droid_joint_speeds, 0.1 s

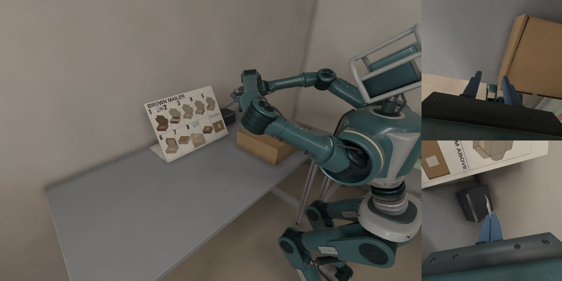R joints 113 0 -118 59 -111 52 -15, 718 3 181, 84 -1 -55, 55 0 84, 0. L joints 124 40 -106 91 -58 102 -133, 441 203 190, -14 1 -99, -4 -100 0, 44. Torso joints 267. Base. Camera -80 896 624, 65 -56 -52, -66 -75 -2

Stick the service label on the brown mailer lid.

[0.24, 0.23, 0.00, 0.72, -0.12, 0.24, 0.43, 0.98, 0.00, 0.00, 0.00, 0.00, 0.00, 0.00, 0.00, 0.60, 0.000, 0.000, 0.000, 0.00]
